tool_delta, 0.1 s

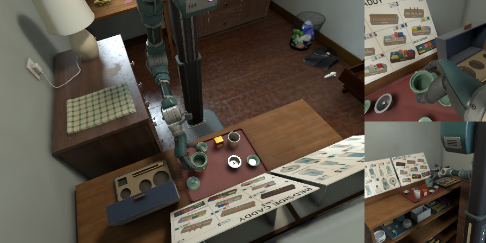R -25 800 360, 66 70 -29, -41 0 -91, 65, tips 15 4 124, 24 85 125, 6 84 125, -10 41 57, -22 41 51. Base. Camera 902, -9 81 58, 99 11 0

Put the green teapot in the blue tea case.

R478512475486500513485t501516500i499492500m500493499r500500500l500500499 B500500500
